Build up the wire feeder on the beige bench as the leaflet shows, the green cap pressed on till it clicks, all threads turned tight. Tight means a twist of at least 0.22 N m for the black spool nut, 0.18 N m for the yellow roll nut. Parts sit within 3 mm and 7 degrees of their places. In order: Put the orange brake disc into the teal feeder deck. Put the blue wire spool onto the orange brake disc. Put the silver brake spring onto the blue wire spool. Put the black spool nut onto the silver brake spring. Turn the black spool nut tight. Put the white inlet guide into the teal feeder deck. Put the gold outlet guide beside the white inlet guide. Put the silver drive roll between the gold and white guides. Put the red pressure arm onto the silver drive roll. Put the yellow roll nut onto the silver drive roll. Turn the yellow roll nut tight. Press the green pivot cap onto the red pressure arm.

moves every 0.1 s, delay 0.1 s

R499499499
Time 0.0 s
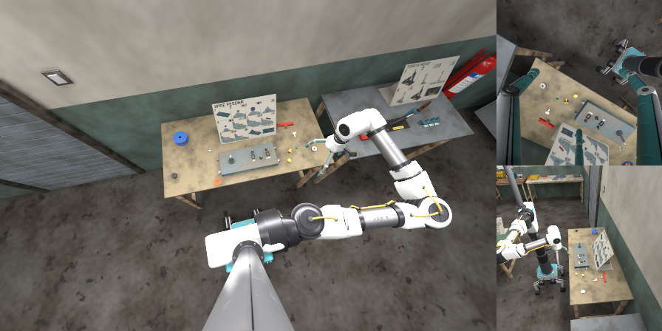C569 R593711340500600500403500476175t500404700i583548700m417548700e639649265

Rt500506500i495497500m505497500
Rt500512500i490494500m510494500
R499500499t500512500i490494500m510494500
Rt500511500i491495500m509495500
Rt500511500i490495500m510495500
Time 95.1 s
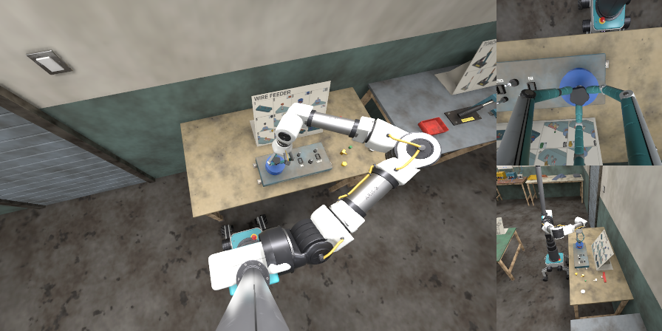C569 R535708335501600500407501536032t500478698i519511699m479512699e614616302

hold
Rt500527491i459484481m540481482
R499499499500500500500
hold
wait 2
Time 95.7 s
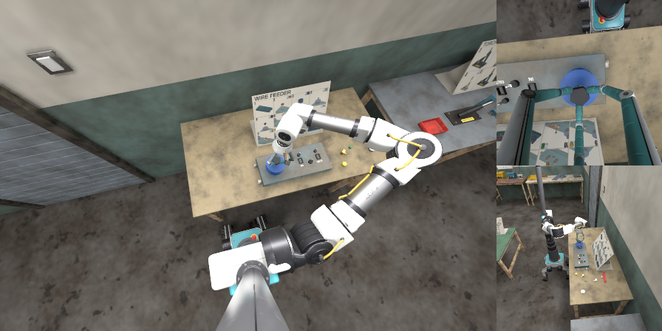C569 R536708335501600500407501537032t500479698i519512699m479512699e615616302

hold
R499499499
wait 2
Rt500526491i459484481m540482482
Rt500516495i474490490m525489491
R498498500500499500500t500503499i495498499m504498499
Rt500499500i501500500m499500500e504509501
Rt500499500i501501500m499500500
R498498500500491500500t500499500i501501500m499501500e508520503
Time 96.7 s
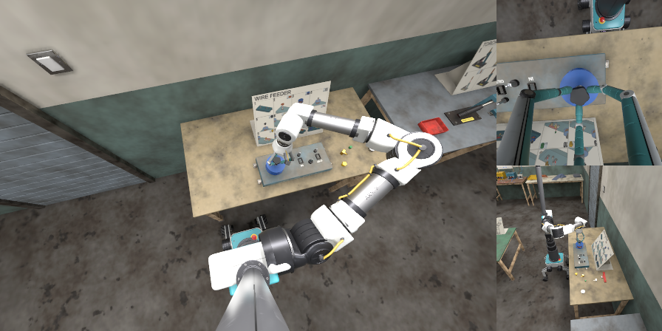C569 R536708335500600500407500536037t500476699i521512699m477512699e615617302

R498498499500471500500t500499500i501501500m499502500e510530505
R499499499500452500500t500496500i504502500m497503500
R500499499500439500500t500495500m497502500
R500499499500434500500t500495500
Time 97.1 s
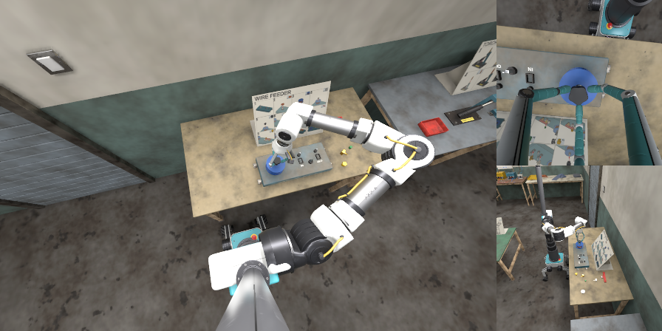C569 R535708335500600500400500501043t500472699i524514699m475515699e617625304

R499498498500432500500t500498500
R499499498500432500500i501500500e504508499
R499499499500432500500
R499499499500432500500
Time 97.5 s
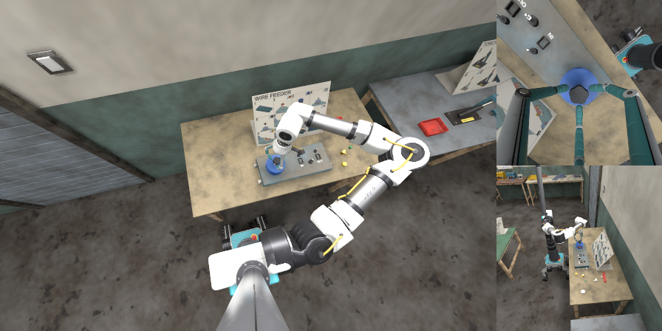C569 R535708335500600500429500430048t500469699i526515699m474515699e618627304

R499499499500432500500e503505499
R499499499501432500500
R499499499501432500500
R499499498500432500500
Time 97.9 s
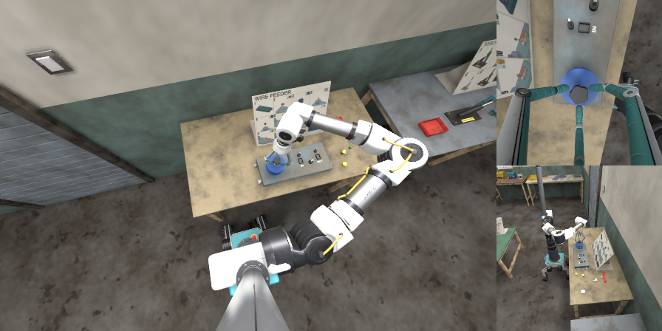C569 R535708336500600500501500400048t500469699i526515699m474515699e618629305

R499499499500432500500e503507499
R500499499500432500500
R499498499500431500500e504504498
R499498498500431500500
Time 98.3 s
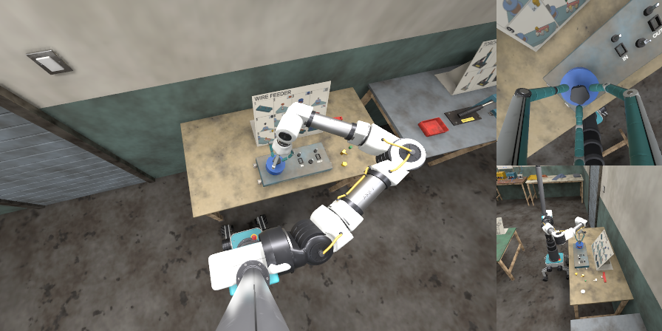C569 R536708336500600500572500431048t500469699i526515699m474515699e618631305

R499499498500432500500
R499499499500440500500e504505498
R500499499500461500500
R499499499500481500500
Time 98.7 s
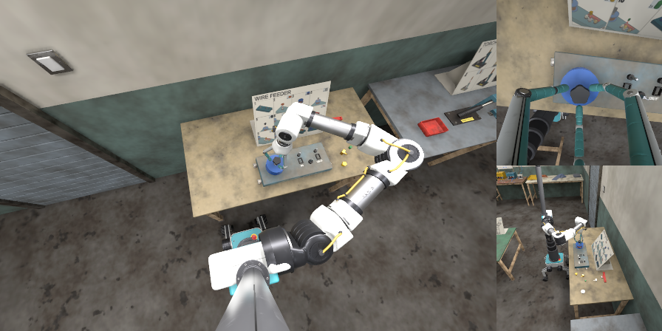C569 R535708336500600500600500492048t500469699i526515699m474515699e618632305

hold
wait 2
Ri499499500m501499500
Rt500504500i496498500m504498500
hold
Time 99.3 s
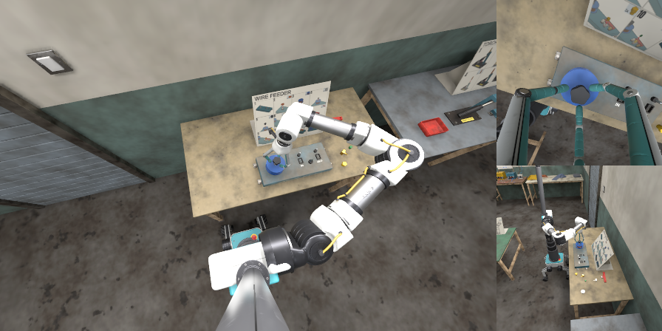C569 R535708336500600500600500509047t500469699i526514699m474515699e618632305

Rt500504500i496498500m504498500
Rt500504500i496498500m504498500
Ri500500501m504498500
Rt500504501i501500500m500499500
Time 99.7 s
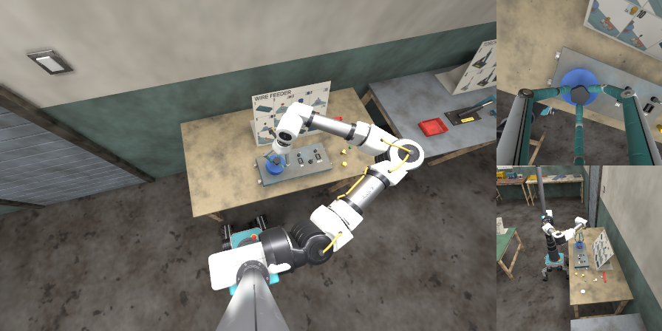C569 R535708336500600500600500509037t500475699i522513700m479513700e618632305

Rt500502500i494497499m504497499
Rt500512496i481489493m517490494
Rt500520492i472484489m527484489
R499499499500501500500t500520493m527484489
R499498499500519500500i473484489
R499498499501541500500t500520494i472483489m527484489
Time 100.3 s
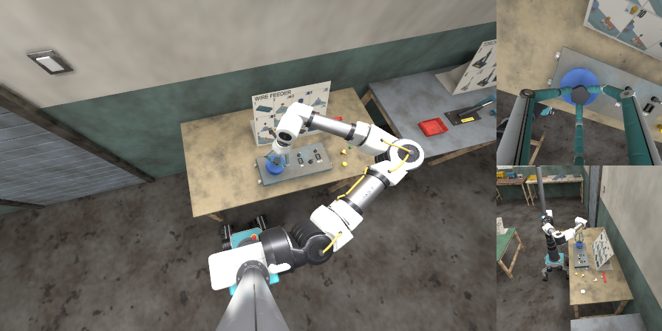C569 R535708335500600500600500504033t500478698i521512699m481511699e618632305

R499498499501560500500t500520493m528484488e501497497
R500498499500568500500t500521493i471482488m529483488
R500498499500570500500t500522493i470482488
R500498499500570500500i469482487m530482487e502498497
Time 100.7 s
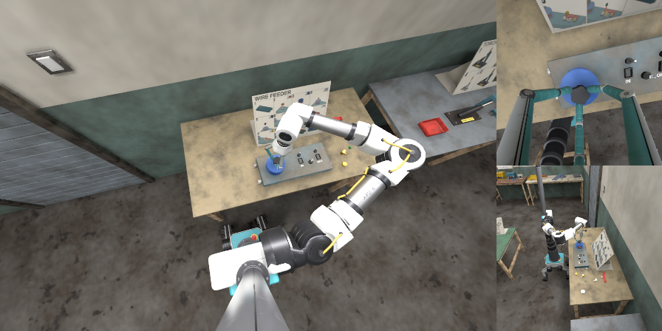C569 R536708335500600500577500436033t500478698i521512699m481511699e619630305

R500498498500561500500t500523492
R500498498500549500500t500526491i465480485m534480485
R500498498500539500500t500528490i463478483m536479483
R500498498500535500500e501497497
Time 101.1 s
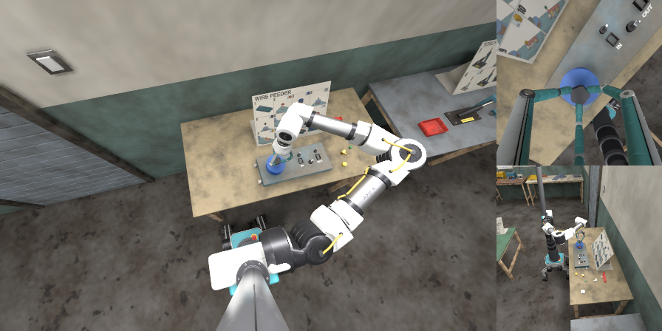C569 R536708336500600500524500403032t500478698i520512699m481511699e619630304

R499498498500533500500i464478483m536480483
R499498498500533500500
R499498498500532500500
R500498498500533500500
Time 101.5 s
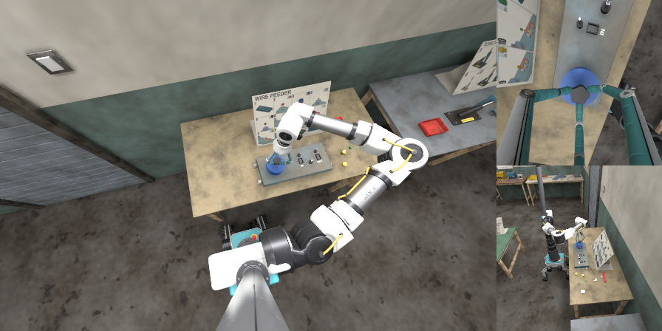C569 R536708335500600500485500401032t500478698i521511699m482511699e618628304

R500498498500533499500
R500498497500533499500
R499498497500532500500e501499498
R499498497500532500500i463479483m535478484
